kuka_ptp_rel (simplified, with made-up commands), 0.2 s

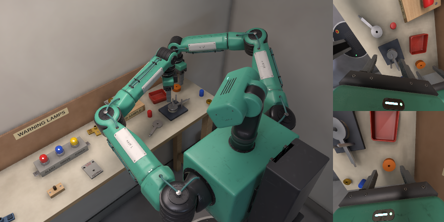R joints 113 40 -121 82 -70 78 125, 679 -301 71, -1 0 -100, 100 0 -1, 67. L joints 94 -2 -78 77 91 -101 134, 560 -138 136, 0 -2 -100, 82 -58 1, 66. Torso joints 557. Base. Camera -247 549 1041, 55 -46 -69, -66 -75 -2

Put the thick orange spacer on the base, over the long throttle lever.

R: PTP_REL {A1 -0.29, A2 -0.08, A3 -0.07, A4 -0.06, A5 -0.09, A6 -0.32, A7 0.02}
L: PTP_REL {A1 0.85, A2 8.05, A3 -1.41, A4 8.42, A5 2.76, A6 1.00, A7 -5.31}
L: GRIP(72.3)
